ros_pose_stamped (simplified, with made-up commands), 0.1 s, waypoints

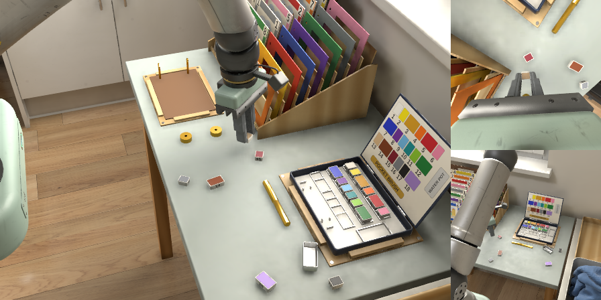R 549 112 43, 8 -9 -99, -78 -63 0, 18. Base. Camera 265 -644 726, 23 71 -67, 95 -30 0
pose: {position: {x: 0.5488, y: 0.1124, z: 0.0430}, orientation: {x: 0.900, y: -0.431, z: 0.055, w: 0.025}}
gripper: {position: 0.0184}
base: {forward: 0.0000, left: 0.0000, turn_left: 0.000}

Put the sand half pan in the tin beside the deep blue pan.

pose: {position: {x: 0.5726, y: 0.0682, z: 0.0538}, orientation: {x: 0.852, y: -0.521, z: 0.053, w: 0.031}}
gripper: {position: 0.0164}
base: {forward: 0.0004, left: 0.0000, turn_left: 0.000}
